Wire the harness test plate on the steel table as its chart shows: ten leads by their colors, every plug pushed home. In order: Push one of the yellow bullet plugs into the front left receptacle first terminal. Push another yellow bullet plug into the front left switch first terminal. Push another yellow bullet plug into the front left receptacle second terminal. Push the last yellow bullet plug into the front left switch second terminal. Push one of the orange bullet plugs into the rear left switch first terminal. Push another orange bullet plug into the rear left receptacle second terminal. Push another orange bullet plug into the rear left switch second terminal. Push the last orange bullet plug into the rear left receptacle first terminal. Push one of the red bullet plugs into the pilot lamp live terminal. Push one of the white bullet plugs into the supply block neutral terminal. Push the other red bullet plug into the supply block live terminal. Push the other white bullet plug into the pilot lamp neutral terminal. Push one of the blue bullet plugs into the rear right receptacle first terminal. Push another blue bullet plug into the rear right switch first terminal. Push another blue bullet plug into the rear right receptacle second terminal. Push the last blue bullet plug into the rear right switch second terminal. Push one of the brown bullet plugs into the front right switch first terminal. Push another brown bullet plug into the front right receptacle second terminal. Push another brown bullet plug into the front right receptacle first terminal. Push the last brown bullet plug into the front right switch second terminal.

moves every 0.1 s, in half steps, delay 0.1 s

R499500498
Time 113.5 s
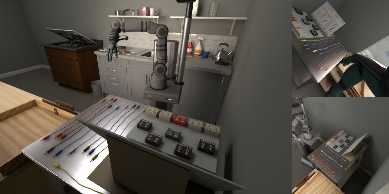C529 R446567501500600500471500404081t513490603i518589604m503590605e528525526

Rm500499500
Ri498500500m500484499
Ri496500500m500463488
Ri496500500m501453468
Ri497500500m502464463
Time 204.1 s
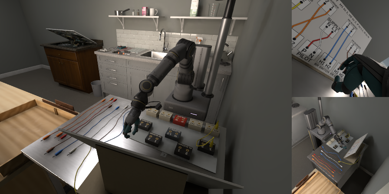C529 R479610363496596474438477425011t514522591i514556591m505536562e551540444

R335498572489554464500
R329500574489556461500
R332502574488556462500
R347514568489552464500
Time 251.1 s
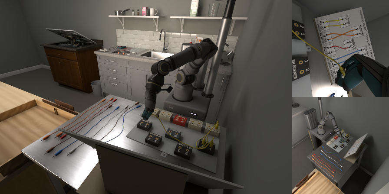C529 R499601370460592503493501400000t514535590i516542591m506538553e578539441

R496566501
R500552500t504518488
R503546500t503514491i503488491e497508492
R508546501t502510494i502491494m500500499e500508493
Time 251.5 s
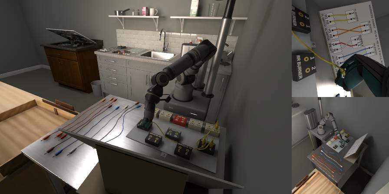C529 R500609370459591503493500400000t514535591i516542591m506538553e577540440

R513546501t502509495i502492495
R522548499m499500500
R526548499m500500501
R530548498i502493495
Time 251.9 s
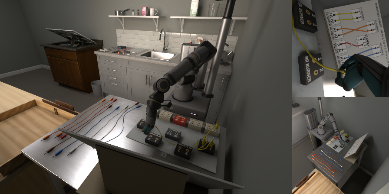C529 R503617370459591503493500400000t514535591i516542592m505538553e577541439

R532544497t502508495
R530538498
R526530499t502509495i502492495
R520522500i502491494
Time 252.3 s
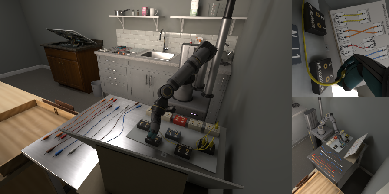C529 R508623370459591503493500400000t514535591i516542591m506538553e578541439

R514514499
R507508500t502506496i501495496m500499501
Rt501497500i500504499m500499504
Rt500489500i498514500m500500505
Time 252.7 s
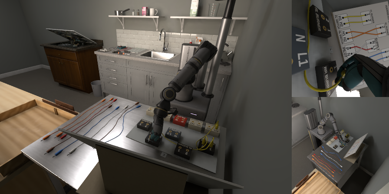C529 R509625370459591503493500400000t514533590i516544591m506537555e578541439

Rt500487501i498515500m499499508
Rt500488501i498513501m499500507
Rt500493500i499506500m500500505
Rt500498499i500502500m500500502
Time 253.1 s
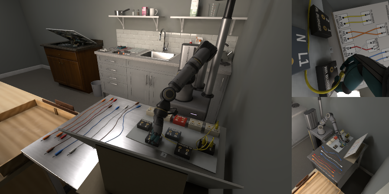C529 R509625370459591503493500400014t514521591i514558592m505537562e578541439

hold
Ri500499500
hold
hold
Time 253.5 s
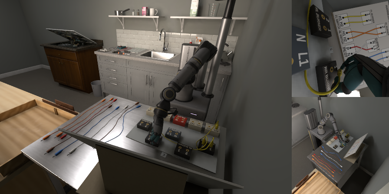C529 R509625370459591503493500400014t514521590i514558591m505537563e578541439

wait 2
R500492500
R497482500
R488468501
R475458503
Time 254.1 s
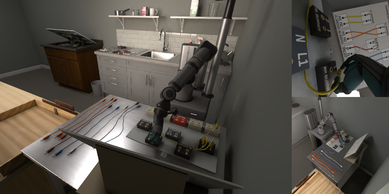C529 R509623370459591503493500400014t514521590i514558591m505536563e578541440

R454460504e493502493
R436470504e478510484
R423480506e466514477
R417484508e459516478
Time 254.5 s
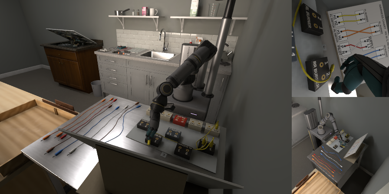C529 R501617370459591503493500400014t514521590i514558591m505536563e576542438

R420486508
R424488508
R440492506
R458492503
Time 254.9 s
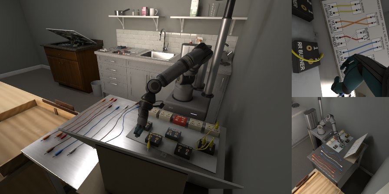C529 R489615371460591503493501400014t514521590i514558591m505536563e569544435

R477496502
hold
hold
hold
